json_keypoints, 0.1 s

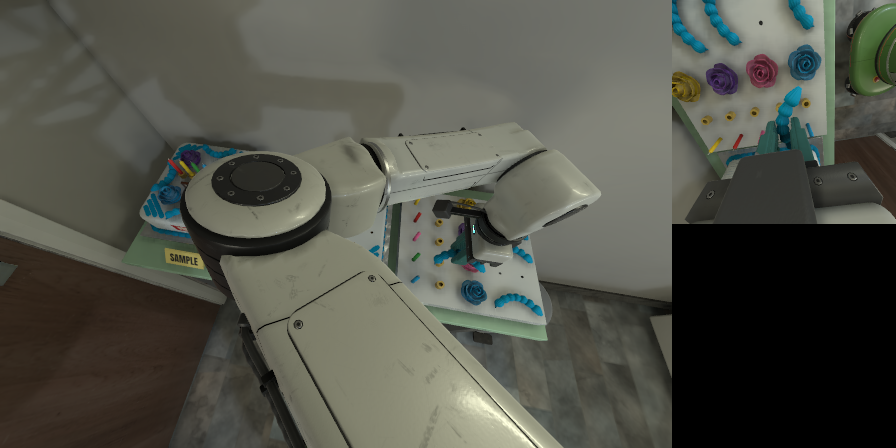R 708 -18 108, 0 0 -100, -100 0 0, 20. Base. Head 10 64. Camera 503 206 579, 43 8 -90, 17 -99 0
{"arm": {"points": [708.4, -17.8, 227.6, 728.4, -18.3, 107.6, 688.1, -18.2, 107.6]}, "base": [0.0, 0.0, 0.000], "head": [0.173, 1.116]}

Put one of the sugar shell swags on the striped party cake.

{"arm": {"points": [704.2, 37.9, 233.2, 722.8, 37.8, 113.2, 684.7, 37.8, 113.3]}}
